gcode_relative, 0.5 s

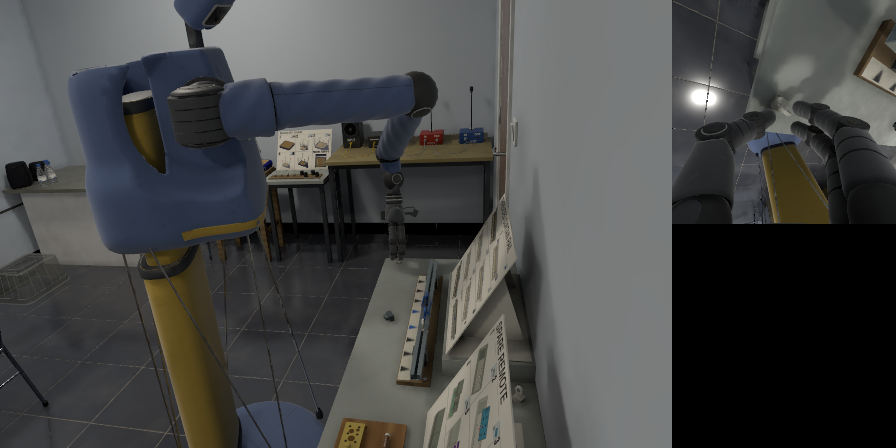R 582 168 38, -9 -31 -94, -4 -95 32, 20, tips 0 -22 176, 15 20 178, -15 20 178. Base. Camera 287 -1400 798, 6 93 -37, 99 -10 -10

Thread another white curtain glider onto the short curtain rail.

G91 G1 X0.0 Y0.0 Z0.0 A0.0 B0.0 C0.0 S10.4
M100 (thumb) 0.0 5.0 0.4
M100 (index) 0.0 -4.1 0.0
M100 (middle) 0.0 -5.5 0.4
